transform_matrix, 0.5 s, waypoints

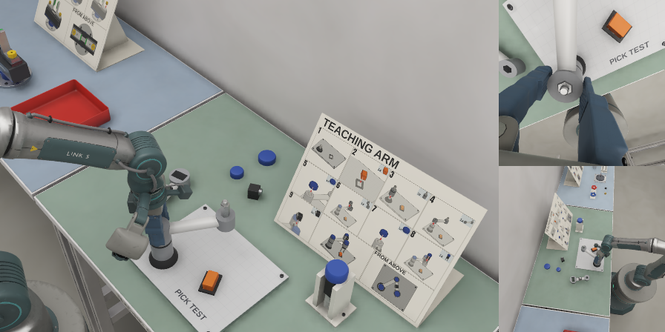R 356 -103 114, 0 0 -100, -69 -72 0, 49. Base. Camera -37 -832 1134, 48 53 -70, 74 -67 0
matrix: 0.721 -0.693 0.002 0.356 -0.693 -0.721 -0.003 -0.103 0.004 0.001 -1.000 0.114; gripper: 0.049
base: 0.000 0.000 0.000

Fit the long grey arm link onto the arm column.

matrix: 0.721 -0.693 -0.001 0.355 -0.693 -0.721 -0.005 -0.104 0.003 0.004 -1.000 0.122; gripper: 0.061
